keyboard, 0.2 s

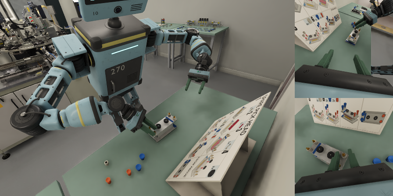R -17 498 412, 71 67 -19, -25 0 -97, 26. L 219 449 643, -46 50 -73, -85 0 53, 64. Base. Camera 1424, -5 60 80, 100 9 0

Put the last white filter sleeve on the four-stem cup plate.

R> a28 r9 s12 e2
